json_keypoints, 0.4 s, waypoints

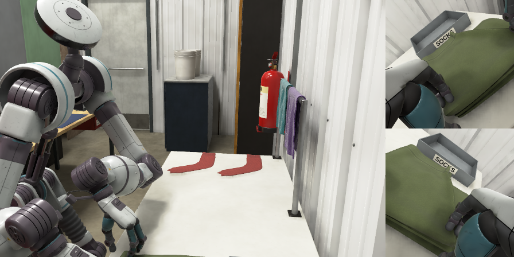R 396 -606 874, -2 -1 -100, 100 0 -2, 43, tips 21 26 153, 30 90 154, 6 90 154. L 393 -367 867, -3 1 -100, -98 18 3, 43, tips 21 -27 153, 30 -90 155, 6 -90 155. Base. Camera 727 -1261 1502, -12 96 -26, 99 13 0
{"right": {"points": [398.2, -604.2, 994.1, 364.5, -605.7, 874.7, 427.4, -605.9, 873.5], "thumb": [21.3, 26.5, 153.2], "index": [30.1, 89.7, 154.3], "middle": [6.1, 89.8, 154.0]}, "left": {"points": [396.5, -367.8, 987.2, 362.4, -361.2, 868.1, 424.0, -372.3, 866.4], "thumb": [21.5, -26.7, 153.2], "index": [29.6, -89.7, 154.6], "middle": [5.9, -89.9, 154.7]}, "base": [0.0, 0.0, 0.000]}

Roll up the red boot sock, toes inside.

{"right": {"points": [410.1, -597.6, 1028.2, 367.3, -602.0, 911.9, 429.5, -597.4, 905.7], "thumb": [21.2, 26.6, 153.2], "index": [30.1, 89.7, 154.2], "middle": [6.1, 90.1, 153.9]}, "left": {"points": [407.5, -365.0, 1021.6, 364.6, -354.8, 905.7, 425.2, -368.1, 898.9], "thumb": [21.2, -26.5, 153.2], "index": [29.6, -89.7, 154.8], "middle": [6.0, -90.2, 154.7]}}
